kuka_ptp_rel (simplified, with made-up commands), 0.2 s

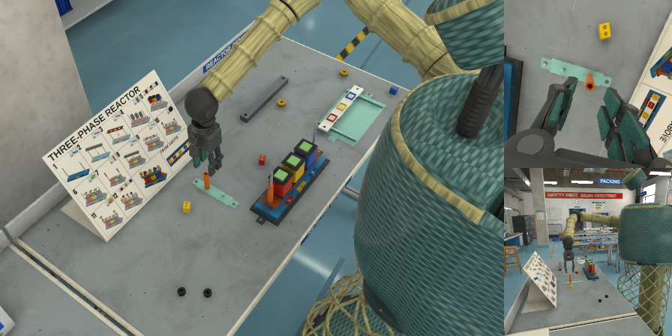R joints 103 13 63 104 -83 -64 -11, 643 117 110, 0 0 -100, 99 12 0, 42. Torso joints 704. Base. Camera -100 744 1253, 43 -47 -77, -74 -68 0

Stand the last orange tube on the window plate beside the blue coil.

PTP_REL {A1 -1.41, A2 -0.44, A3 -0.94, A4 -0.69, A5 -1.35, A6 1.02, A7 0.24}
